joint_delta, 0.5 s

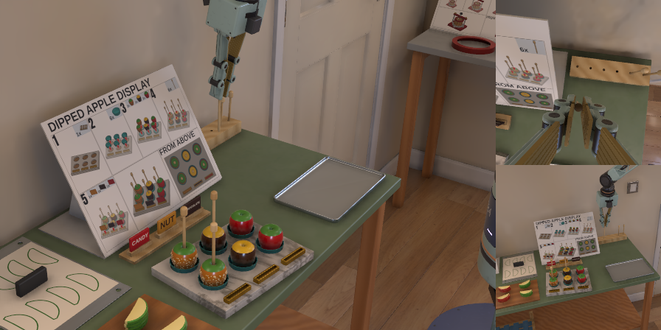R joints -3 29 99 -8 43 38, 840 9 215, 18 -8 -98, -50 -86 -2, 12. Torso joints 39. Base. Camera 687 1727 918, 4 -88 -47, -100 -6 3

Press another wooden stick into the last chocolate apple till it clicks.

R400496512478508612488 B500500500
